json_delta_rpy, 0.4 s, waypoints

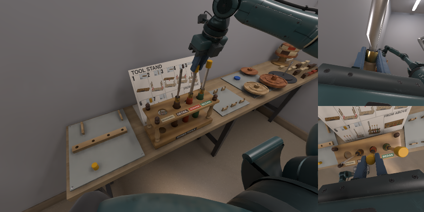R 472 -364 299, 29 2 -96, 6 -100 0, 21. L 334 343 506, 46 -83 32, -87 -48 1, 26. Base. Head -25 42. Camera 104 -34 524, 68 -31 -67, -42 -91 0

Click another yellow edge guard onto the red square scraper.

{"right": {"position": {"x": 0.6, "y": -1.6, "z": -0.9}, "rotation": {"roll": -0.1, "pitch": 1.0, "yaw": 0.0}, "grip": 0.33}, "left": {"position": {"x": 1.5, "y": -1.8, "z": 1.4}, "grip": 0.00}, "base": {"forward": 0.0, "left": -0.1, "turn_left": 0.0}}
